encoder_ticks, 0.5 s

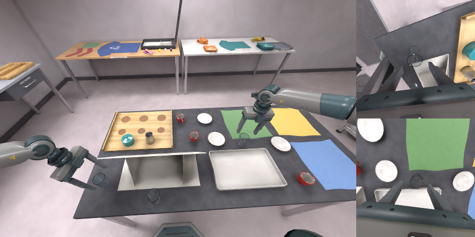R joints 85 60 -102 98 -96 74 -132, 599 -434 130, 0 0 -100, -17 -99 0, 82. L joints 83 80 -113 124 -87 53 -63, 395 344 106, -7 -37 -93, 99 -17 0, 89. Torso joints 851. Base. Camera 151 -20 728, 69 -3 -72, -5 -100 -1
3020,2735,889,3161,960,2894,547,82,2994,2959,757,3455,1054,2651,1329,89,851,0,0,2048

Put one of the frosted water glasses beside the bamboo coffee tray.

2995,2733,884,3147,945,2868,543,82,2994,2960,756,3456,1054,2651,1329,89,851,0,0,2048
